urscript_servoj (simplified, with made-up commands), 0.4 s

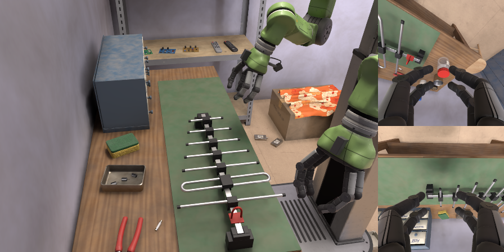R joints -41 -25 23 119 125 118 85, 379 -28 170, 43 3 -90, -4 100 1, 61, tips 19 -38 146, 18 38 147, -18 37 147, -18 -38 147. L joints 50 -30 48 102 149 118 32, 359 465 209, 37 20 -91, -48 88 0, 30, tips 19 23 147, 18 -23 146, -18 -22 146, -18 22 146. Torso joints 786. Base. Camera 660 844 683, -11 -80 -58, -99 14 -1
right: servoj([-0.7078, -0.4291, 0.3995, 2.0692, 2.1860, 2.0522, 1.4804])
right: rq_move(132)
right: set_thumb([0.019, -0.038, 0.146])
right: set_index([0.018, 0.038, 0.147])
right: set_middle([-0.018, 0.037, 0.147])
right: set_ring([-0.018, -0.038, 0.147])
left: servoj([0.8679, -0.5215, 0.8310, 1.7790, 2.6043, 2.0633, 0.5525])
left: rq_move(194)
left: set_thumb([0.019, 0.023, 0.147])
left: set_index([0.018, -0.023, 0.146])
left: set_middle([-0.018, -0.022, 0.146])
left: set_ring([-0.018, 0.022, 0.146])
set_torso([0.786])
set_base([0.000, 0.000, 0.0000])

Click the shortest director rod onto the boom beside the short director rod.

halt
